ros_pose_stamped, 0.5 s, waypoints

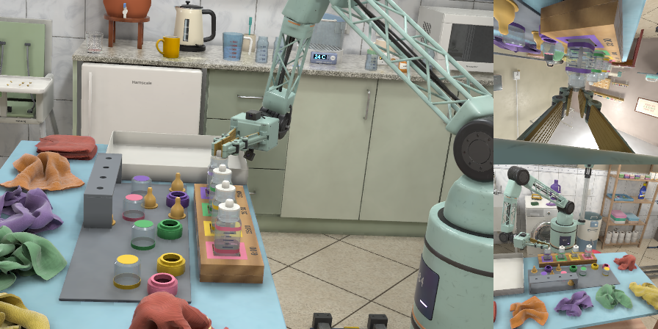R 620 -263 161, 48 87 0, -87 48 2, 15. Base. Camera 732 1453 683, -10 -95 -31, -99 8 8
pose: {position: {x: 0.6201, y: -0.2627, z: 0.1611}, orientation: {x: -0.354, y: 0.613, z: 0.364, w: 0.605}}
gripper: {position: 0.0155}
base: {forward: 0.0000, left: 0.0000, turn_left: 0.000}

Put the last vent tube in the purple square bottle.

pose: {position: {x: 0.6202, y: -0.2627, z: 0.1600}, orientation: {x: -0.355, y: 0.615, z: 0.363, w: 0.603}}
gripper: {position: 0.0298}
base: {forward: 0.0000, left: -0.0004, turn_left: 0.000}
